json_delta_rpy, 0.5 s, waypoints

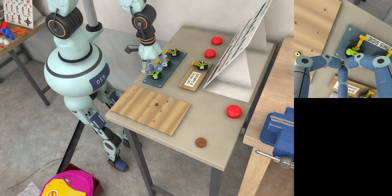R 357 46 74, -1 -1 -100, 12 99 -1, 7, tips 0 -11 132, 10 6 132, -10 6 132. Base. Camera 820 -603 744, -44 54 -72, 86 49 -16

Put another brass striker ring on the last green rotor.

{"arm": {"position": {"x": -6.9, "y": 14.6, "z": -11.6}, "rotation": {"roll": 0.6, "pitch": -0.1, "yaw": 5.3}, "grip": 0.00, "thumb": {"thumb_x": 0.0, "thumb_y": 10.3, "thumb_z": -7.9}, "index": {"index_x": -14.8, "index_y": -8.4, "index_z": -12.1}, "middle": {"middle_x": 13.0, "middle_y": -7.3, "middle_z": -11.0}}}
